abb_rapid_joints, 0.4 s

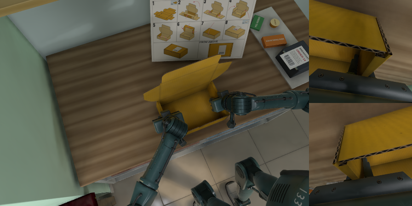R joints 55 17 -70 100 32 -95 75, 495 -28 841, 45 -2 -89, 9 100 2, 16. L joints 55 48 -67 107 46 -75 51, 522 208 841, 46 -4 -89, 9 100 1, 16. Torso joints 367. Base. Camera 297 363 1793, 30 -15 -94, -44 -90 0
T_ROB_R: MoveAbsJ [55.0,17.0,-70.4,99.7,31.7,-94.6,75.3], vmax, fine, tool0;
T_ROB_R: g_MoveTo 15.7;
T_ROB_L: MoveAbsJ [54.8,47.9,-66.9,106.8,46.0,-74.9,50.7], vmax, fine, tool0;
T_ROB_L: g_MoveTo 15.8;
Set_torso [366.9];
Set_base [0.0,0.0,0.0];

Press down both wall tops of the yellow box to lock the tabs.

T_ROB_R: MoveAbsJ [57.1,17.4,-68.4,103.3,34.1,-99.2,75.5], vmax, fine, tool0;
T_ROB_R: g_MoveTo 23.6;
T_ROB_L: MoveAbsJ [57.1,49.4,-65.3,110.6,48.5,-79.0,51.1], vmax, fine, tool0;
T_ROB_L: g_MoveTo 22.0;
Set_torso [369.2];
Set_base [0.1,0.0,0.0];
